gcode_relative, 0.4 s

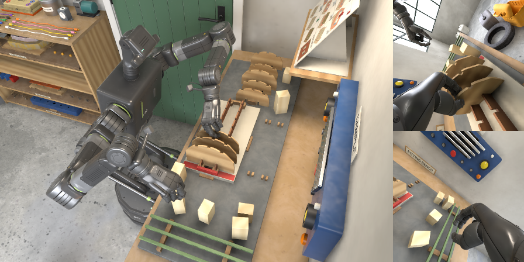R 455 -440 241, 3 0 -100, 100 0 3, 16, tips 15 32 124, 24 62 125, 7 62 125, -10 40 66, -21 39 60. L 472 -92 135, 42 -5 -91, 4 100 -4, 2, tips 15 -38 124, 23 -55 125, 6 -55 125, -10 -43 56, -22 -42 51. Base. Camera 755 -819 1071, -30 58 -76, 92 37 -8

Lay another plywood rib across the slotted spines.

T1 G91 G1 X0.0 Y0.0 Z0.0 A0.0 B0.0 C0.0 S15.2
T2 G91 G1 X-0.2 Y0.1 Z2.0 A0.0 B0.0 C0.0 S5.9
T2 M100 (thumb) -1.3 12.5 3.3
T2 M100 (index) 0.6 -7.7 1.7
T2 M100 (middle) 0.4 -6.4 2.1
